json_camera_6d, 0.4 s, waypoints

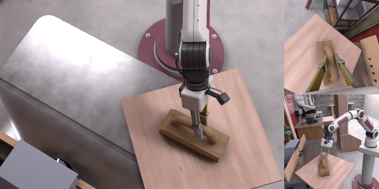R 176 104 1402, 14 74 65, -48 63 -61, 25. Camera 2391, -4 -37 -93
{"arm": {"position": [0.176, 0.104, 1.402], "rotation": [0.865, 0.229, -0.447, -0.482, 0.630, -0.609], "gripper": 0.025}}

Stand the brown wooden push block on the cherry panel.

{"arm": {"position": [0.176, 0.103, 1.402], "rotation": [0.860, 0.240, -0.450, -0.493, 0.622, -0.609], "gripper": 0.080}}
